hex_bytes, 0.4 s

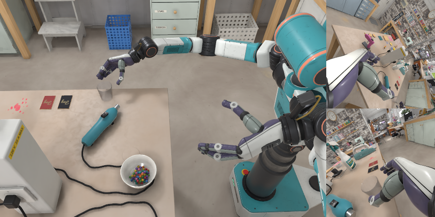R -234 736 815, -36 47 -81, -91 0 41, 83, tips 15 -2 122, 21 96 121, 3 97 123, -12 97 120, -28 96 102. L 116 450 341, -76 17 62, 52 -40 75, 93, tips 15 10 122, 21 -103 119, 4 -105 123, -13 -106 119, -28 -101 98. Camera 1673, 0 75 66, 100 0 0

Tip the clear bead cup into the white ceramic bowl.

9598024988008008001C58008008008008008008008008008008008008008008008007FC805800800800000800800800800800800800800800800800800800800800
